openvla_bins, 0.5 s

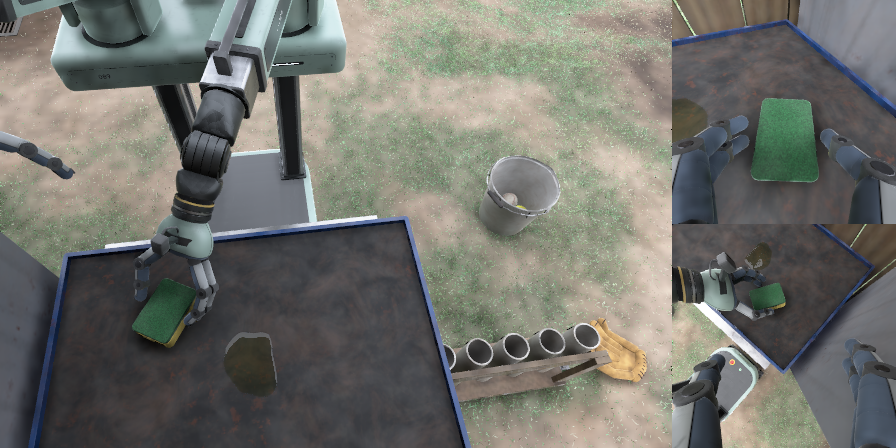R -422 -27 563, 28 72 64, -60 65 -47, 126, tips 0 -75 146, 12 74 147, -12 74 147. L -267 126 691, -31 93 19, -93 -34 16, 79, tips 0 49 146, 12 -47 146, -12 -47 146. Camera 706, 4 -51 -86

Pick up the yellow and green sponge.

128 128 128 128 128 128 255 128 128 128 128 128 128 128 128 128 127 129 129 128 128 128 131 128 123 128 128 131 128 128 131 128
